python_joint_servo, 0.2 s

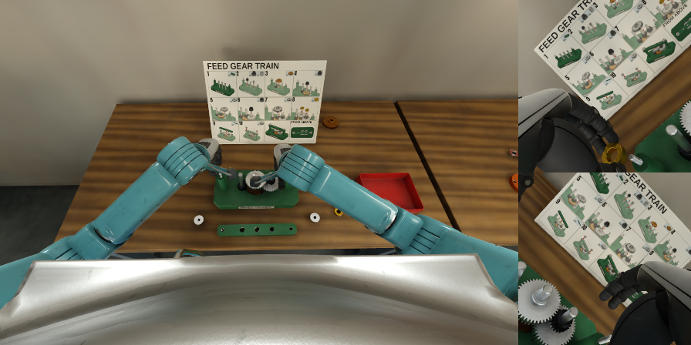R joints 24 19 -56 114 -1 -91 58, 391 -66 167, -1 -1 -100, 100 0 -1, 75, tips 15 2 124, 24 91 125, 6 91 125. L joints 17 23 -43 118 1 -87 48, 408 121 174, 1 0 -100, -100 -1 -1, 20, tips 15 -28 124, 24 -63 126, 6 -63 125. Torso joints 516. Base. Camera 86 -1 696, 50 -1 -87, -1 -100 0
right.servo_j([0.423, 0.336, -0.982, 1.998, -0.020, -1.595, 1.015])
right.gripper.move(0.075)
right.move_thumb(0.015, 0.002, 0.124)
right.move_index(0.024, 0.091, 0.125)
right.move_middle(0.006, 0.091, 0.125)
left.servo_j([0.303, 0.395, -0.748, 2.055, 0.014, -1.526, 0.834])
left.gripper.move(0.020)
left.move_thumb(0.015, -0.028, 0.124)
left.move_index(0.024, -0.063, 0.126)
left.move_middle(0.006, -0.063, 0.125)
torso.move(0.516)
base.move(0.000, 0.000, 0.000)

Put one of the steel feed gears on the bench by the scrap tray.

right.servo_j([0.478, 0.182, -1.021, 1.839, -0.066, -1.590, 1.026])
right.move_index(0.023, 0.091, 0.125)
right.move_middle(0.007, 0.091, 0.125)
left.servo_j([0.244, 0.575, -0.650, 2.120, 0.141, -1.439, 0.816])
left.gripper.move(0.005)
left.move_thumb(0.016, -0.043, 0.120)
left.move_index(0.023, -0.055, 0.123)
left.move_middle(0.006, -0.056, 0.122)
torso.move(0.515)
